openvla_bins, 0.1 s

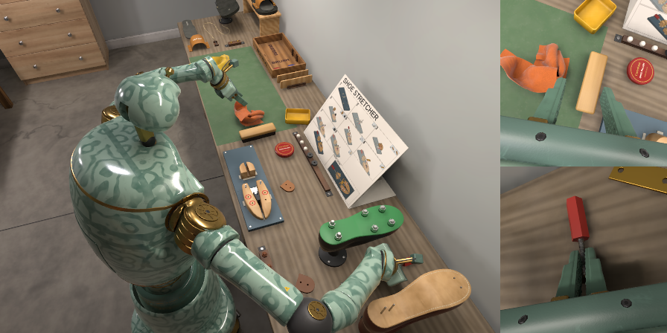R 450 305 1030, 57 25 79, 31 82 -48, 7. L -34 -269 1330, 57 35 74, 38 69 -62, 45. Base. Camera 1015, -4 -66 -75

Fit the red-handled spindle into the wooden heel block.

128 123 122 128 128 128 0 128 128 128 128 128 128 104 128 128 128
